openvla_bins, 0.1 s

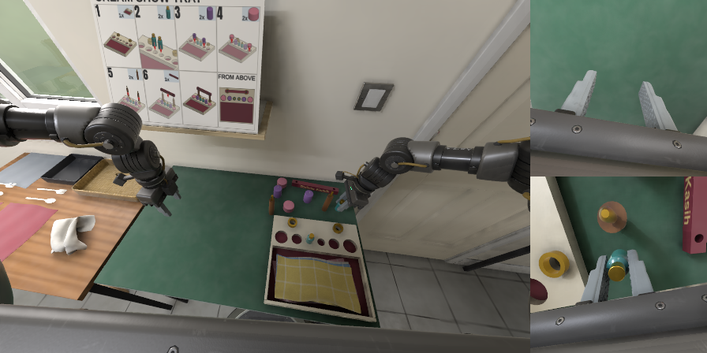R 299 114 703, -25 61 75, 16 -74 65, 24. L -303 91 575, 0 66 75, 15 -74 65, 55. Base. Head 3 49. Camera 1443, 0 -66 -75

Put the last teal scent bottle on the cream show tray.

127 128 120 128 128 128 1 128 128 128 128 128 128 128 128 128 128 128 128
